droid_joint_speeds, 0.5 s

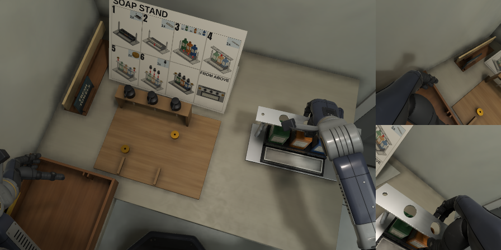R joints 74 69 -87 94 50 -60 31, 536 -373 203, 2 -1 -100, 99 -13 2, 39, tips 15 19 124, 24 72 126, 7 73 126, -10 43 56, -22 42 51. L joints 39 -8 6 134 22 -98 44, 340 302 198, 36 -56 -75, -44 -81 39, 96, tips 15 12 123, 21 -106 124, 4 -106 125, -13 -107 122, -28 -104 102. Torso joints 670. Base. Camera 173 -94 1072, 35 5 -94, 11 -99 -1

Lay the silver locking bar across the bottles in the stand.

[0.02, -0.06, -0.08, -0.15, -0.01, 0.16, -0.10, 0.75, 0.000, 0.000, 0.000, 0.000, 0.000, 0.000, 0.000, 0.000, 0.000, 0.000, 0.000, 0.000, 0.000, 0.000, 0.000, 0.00, 0.00, 0.00, 0.00, 0.00, 0.00, 0.00, 0.00, 0.000, 0.000, 0.000, 0.000, 0.000, 0.000, 0.000, 0.000, 0.000, 0.000, 0.000, 0.000, 0.000, 0.000, 0.000, 0.000, 0.000, 0.000, 0.000]
